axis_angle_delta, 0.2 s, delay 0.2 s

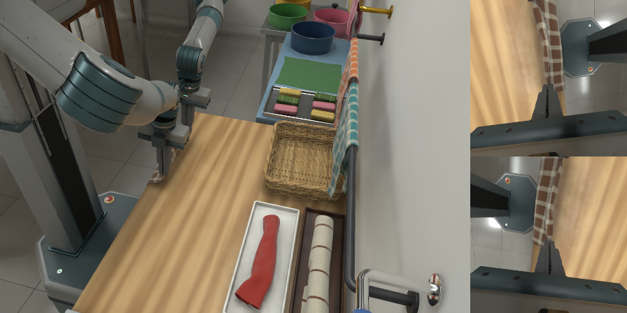R 397 -103 875, -9 0 -100, 100 1 -9, 2. L 395 94 874, -9 0 -100, -100 0 9, 2. Base. Camera 766 -798 1616, -17 73 -67, 97 25 3

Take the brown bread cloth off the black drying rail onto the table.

right position: 5.9 0.0 -2.5; rotation: -0.01 1.00 0.00 7.8; gripper: 0.0
left position: 6.0 0.1 -2.5; rotation: 0.00 1.00 -0.01 7.7; gripper: 0.1
base: 0.0 0.0 0.0
